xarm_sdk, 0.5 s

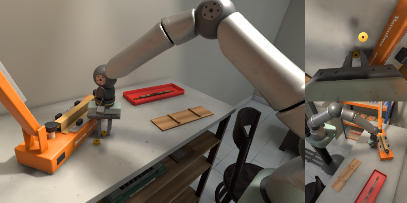R 616 157 15, 0 0 -100, 59 81 0, 22. Base. Camera 107 484 465, 59 -67 -45, -70 -71 13
arm.set_servo_cartesian([616.1, 156.5, 14.8, -180.0, -0.1, 144.2])
arm.set_gripper_position(171)
base.move(0.0, 0.0, 0.0)

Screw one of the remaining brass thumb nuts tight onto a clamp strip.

arm.set_servo_cartesian([626.1, 162.4, 88.1, -180.0, 0.0, 158.5])
arm.set_gripper_position(0)
base.move(-0.2, 0.0, 0.0)
